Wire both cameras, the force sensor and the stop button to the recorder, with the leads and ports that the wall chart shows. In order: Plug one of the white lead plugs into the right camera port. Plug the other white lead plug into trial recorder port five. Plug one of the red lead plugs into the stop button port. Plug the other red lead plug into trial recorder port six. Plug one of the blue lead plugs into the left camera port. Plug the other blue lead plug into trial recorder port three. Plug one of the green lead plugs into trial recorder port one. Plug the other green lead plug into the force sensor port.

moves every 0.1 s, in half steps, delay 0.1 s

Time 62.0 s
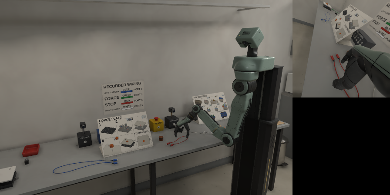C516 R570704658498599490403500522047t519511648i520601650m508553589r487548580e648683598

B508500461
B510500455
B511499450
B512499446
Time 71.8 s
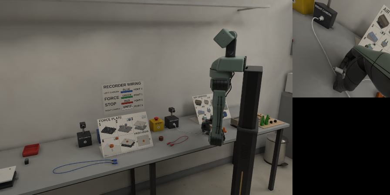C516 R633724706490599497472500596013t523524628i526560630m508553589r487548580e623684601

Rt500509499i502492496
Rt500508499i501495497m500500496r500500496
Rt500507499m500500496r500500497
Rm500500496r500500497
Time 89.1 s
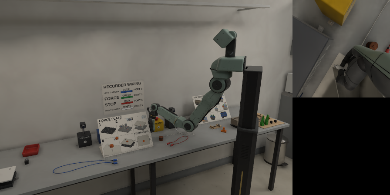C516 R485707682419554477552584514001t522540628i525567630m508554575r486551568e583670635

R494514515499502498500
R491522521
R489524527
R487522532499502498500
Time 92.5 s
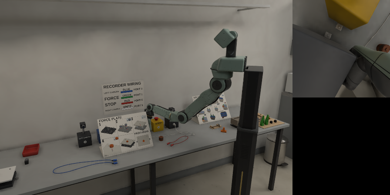C516 R479714696420555478557582500000t519543627i526568630m508554576r486551568e573658649

R498504504500500500500
R498504501
hold
hold
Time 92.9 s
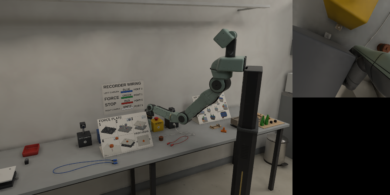C516 R479714696419555479556583500000t519543627i526567630m508554576r486551568e573659648

R497502505
hold
R495502504
R497502500
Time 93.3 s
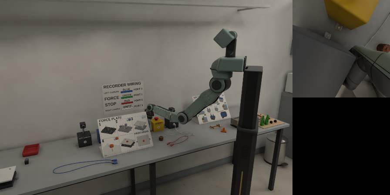C516 R479714696419555479557582500000t519543627i526567630m508554576r486551568e573659648

R499502498
R500502497t505516492
R500502494
hold
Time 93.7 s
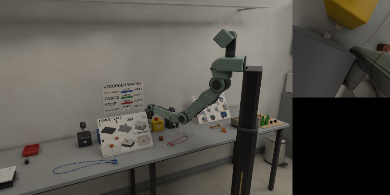C516 R479714696419555479556583500000t519542628i526567630m508554576r486551568e574659647

hold
R498502501499498498500t503511495i501489494
R497502505t501503499i500497499
Rt500499500i499500500
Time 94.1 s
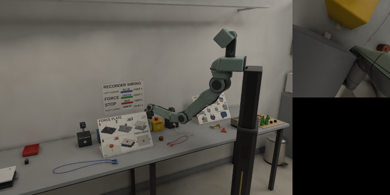C516 R479714696420555478557582500000t519542628i527567630m508554576r486551568e573659648

Ri500501500
R498502504t501500500
Rt501499500i500501500
R500500503t502497500i500504500
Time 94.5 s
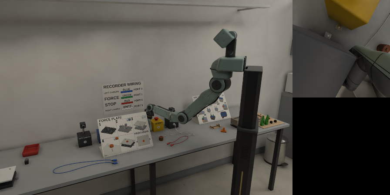C516 R479715696420555479557582500002t518540628i526569631m508554576r486551568e573659648

R504496502t503493500i499510499m500499505r500498504
R513492503t504492501i498508500m500498508r500497507
R518488500t504494501i498504500m500498509r500497508
R525486495t503496501m500500507r500499507
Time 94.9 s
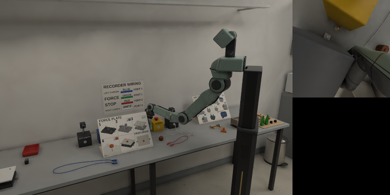C516 R481714696420556479557582500013t521533628i525577630m508552583r487549573e574660648

R529486488t501500500i499500500m500501505
R532488476t499503500r500501503
R534488466t499505500
R532490460r500500501
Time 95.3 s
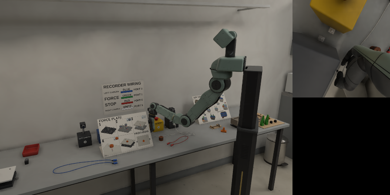C516 R488710692420556478557582500012t522534629i523577630m508553589r487549579e581666643

R528492458m500500501
R521496469
R513498481
hold
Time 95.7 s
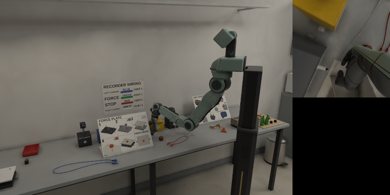C516 R493709685420556478557582500010t522536629i523577630m508552589r487548580e585670638

hold
R500500500
hold
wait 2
R511494507503498500500t500498500i500502500
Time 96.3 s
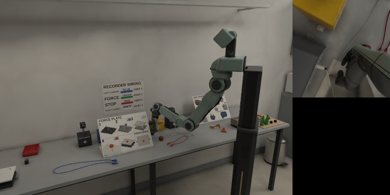C516 R493709685420556478557582500010t522536629i523577630m508552590r487548580e585670638

R523488512504494499500
R542480522510490497500
R560474531516486497500
R576472535520482499500
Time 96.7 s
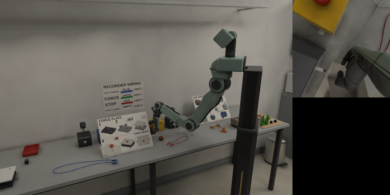C516 R500706688422558477558581508012t522534629i523579630m508552590r487548580e589672638

R591474536523480499500
R596476534523478499500
R601482530523480499500
R601490527523482499500
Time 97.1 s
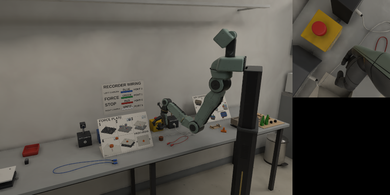C516 R518701695425562475556578528012t522534629i523579630m508552590r487548580e596675636

R603494523521482500500
R605494522520484499500
R606496518519486495500
R605500516518486493500
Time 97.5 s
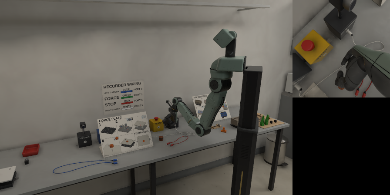C516 R541699700429566476551572547012t522534629i523579630m508552590r487548580e608679631

R605500513516486494500
R604500512515488493500
R606502511515488490500
R604504509514488488500
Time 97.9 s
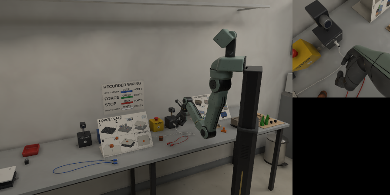C516 R565699703434572478549563561012t522534629i523579630m508552590r487548580e617682624

R604504509512490490500
R606504508512492490500
R606502508512492487500
R605504506512490487500
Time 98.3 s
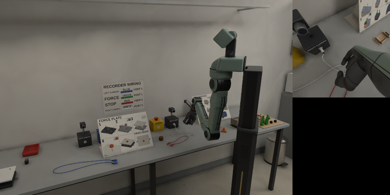C516 R588700705442579480547553571012t522534629i523579630m508552590r487548580e622683619

R606504505512490487500
R606506505511492485500
R605504503511492485500
R605504503513492484500
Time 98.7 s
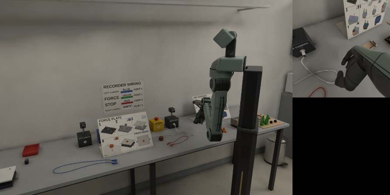C516 R612701706451585484546542578012t522534629i523579630m508552590r487548580e625684615

R605504503513492484500
R605504503511492483500
R605506503511492483500
R606506502510492484500
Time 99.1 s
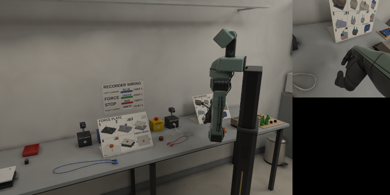C516 R636702707461592489545529584012t522534629i523579630m508552590r487548580e627684614

R606506502510494484500
R606506502511494483500
R606506502511492483500
R605506501510492481500
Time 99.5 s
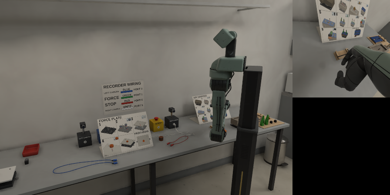C516 R660703707472596494542517589012t522534629i523579630m508552590r487548580e630684614

R602506500510492481500
R592504501511492483500
R579504501508494485500
R558504501507496489500
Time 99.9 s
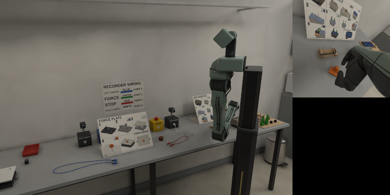C516 R682704707485599501538505592012t522534629i523579630m508552590r487548580e635683617

R535502502505498493500
R516502500
hold
hold
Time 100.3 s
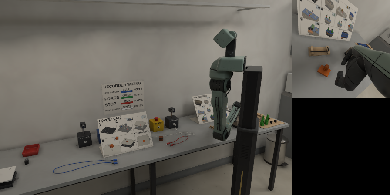C516 R691705708490599503536500593012t522534629i523579630m508552590r487548580e637683618

hold
hold
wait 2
R494504502
R484510506
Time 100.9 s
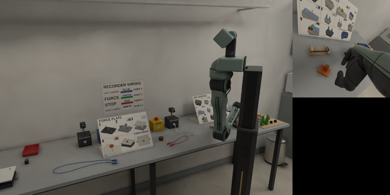C516 R691705708490599503536500593012t522534629i523579630m508552590r487548580e637683617

R472518510499500498500
R463522515
R462526517
R466528513
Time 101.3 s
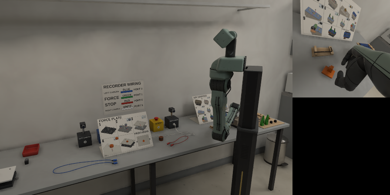C516 R686709710491600503536501593012t522534629i523579630m508552590r487548580e634683616

R478526508502500499500
R490524503
R494522500
R497520500
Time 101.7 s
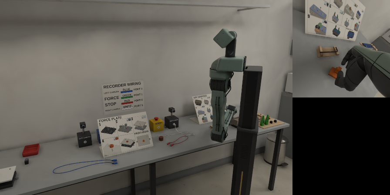C516 R681715712491600503536500593012t522534629i523579630m508552590r487548580e631684614

R500514500
R501508502
R500504500
hold
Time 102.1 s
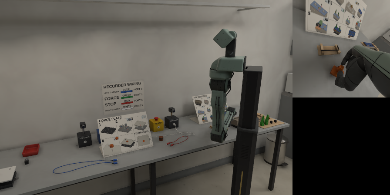C516 R681718712491600503536500593012t522534629i523579630m508552590r487548580e631684613

hold
hold
R500500500501500502500t500503500i500497500
Rt500505500i500495500
hold
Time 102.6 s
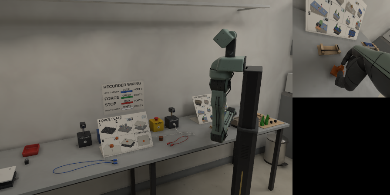C516 R680718712491600504536500593012t522535629i523579630m508552590r487548580e631684612

Ri501495500
Ri501495500
Rt500501500i501495500
Rt500502500i500495500
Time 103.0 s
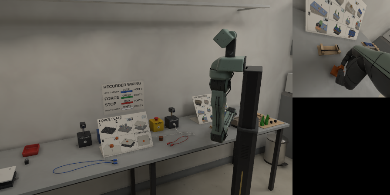C516 R680718712491599504536500593004t522539629i524572631m508552590r487548580e631684612

Rt500499500i499500500
Rt500501499i500498499m500500499r500500499
Rt500504497i501496497m500500496r500500497
Rt501506497i501494497r500500496
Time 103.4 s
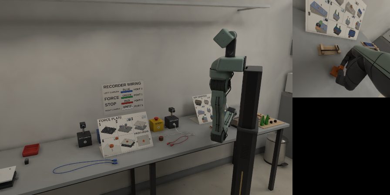C516 R680718712491599504536500593003t522539629i524570631m508553589r487548579e631684612

Rm500500496
Rt501506498i501494498m500500496r500500497
R500498500m500500496r500500497
R502494499500498500500m500500496r500500497
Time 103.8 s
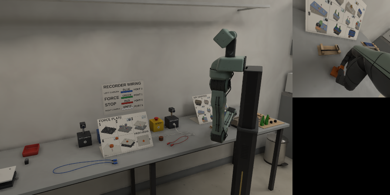C516 R680718712491599504536500593001t523540628i524569630m508553584r487548575e631684612

R504492499500486500500m500500496r500501497
R508496501500474500500i501494497m500500496r500501497
R513498500500468500500
R512498498498464501500m500501497r500501497
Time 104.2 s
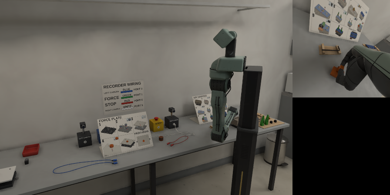C516 R681717712491600503526500596001t522540628i524568630m508553579r487549571e633683614

R512498498500464500500
R512500498500464500500
R512500498500464500500r500502499
R512500498498464501500
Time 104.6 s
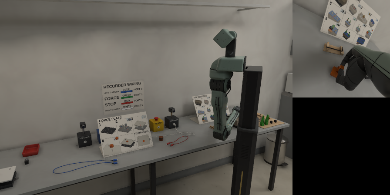C516 R684717711490600500499500600001t522540628i524568630m508554576r487550568e639682619

R512500498498462501500
R510500499500464500500
R507500499500470500500
R506502498498478501500
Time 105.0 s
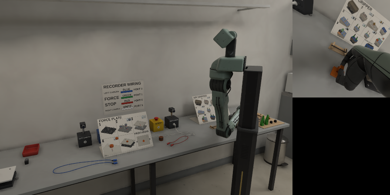C516 R686717711491600497471500596001t522540628i524568630m508554576r487552568e646680625

R504504499
R503504500500498500500
R500504500
hold
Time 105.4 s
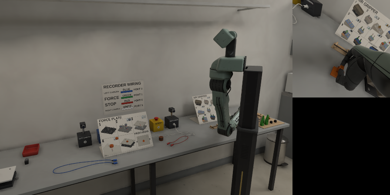C516 R687718711491599496462500592001t522540628i524568630m508554576r487552568e649678628

hold
Rt500505499i501495498
Rt500502499i500498499
Rt500499500i500501500
hold
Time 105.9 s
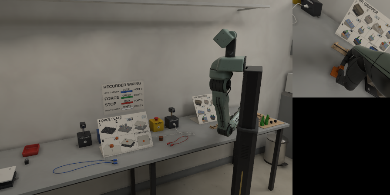C516 R687718711491599496462500592002t522540628i524569631m508554576r487552568e649678628

Rt500499500i500501500
Rt500499500i500501500
Rt500497500i499503500
Rt501493500i499509500m500499504r500498503
Rt501491502i499510500m500498508r500497507
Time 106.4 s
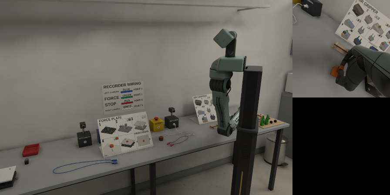C516 R687718711491599496462500592007t522537628i524572631m508554576r487552568e649678628

Rt500495501m500498509r500497508
Rt499500500m499500507r500499507
Rm499501505r500500505
Rm500501504r500500503
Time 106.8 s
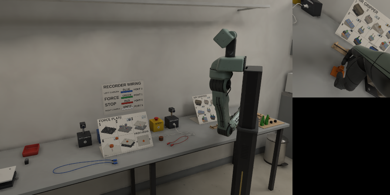C516 R687718711491599496462500592016t522530629i523581631m508552585r487549576e649678628

hold
Rr500500501
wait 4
R499496498
R499492498
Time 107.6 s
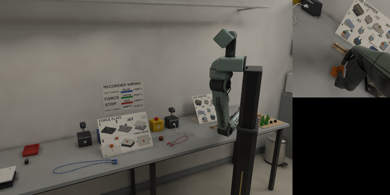C516 R687718711491599496462500592015t522532629i523581631m508553589r487549580e649678628

R500484500
R501476502
R507468502501498502500
R512460505
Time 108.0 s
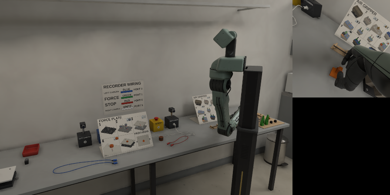C516 R687715711491600496462500592015t522532629i523581631m508553589r487549580e649678628

R521456509
R522460510
R516470507
R512480505
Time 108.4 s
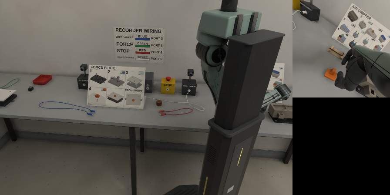C530 R683707563490599502510499600015t522532629i523581631m508553589r487549580e612676510

R507490498
hold
hold
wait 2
R493494506500504500500t500496500i499503500
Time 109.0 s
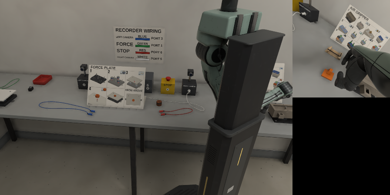C530 R685704563490599502510499600015t522532629i523581631m508553589r487549580e614675511

R483488515499510502500t500493501i499507500
R470482527497516501500t499490502i498509501
R458474537497522503500t499493502i499507502
R445468547499528504500
